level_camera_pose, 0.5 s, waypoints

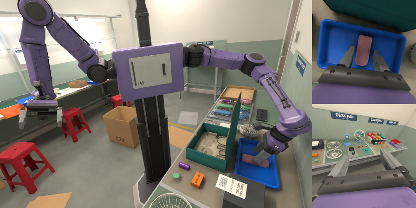R -424 233 446, 47 21 -85, -78 -34 -52, 94. L 401 528 513, -35 91 21, 50 0 86, 56. Base. Camera 574, -4 41 91, 99 11 0
R394558362547521415422466448094 L600632378465591521550500586056 B500500500

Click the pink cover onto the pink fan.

L601638378465591520550500587056
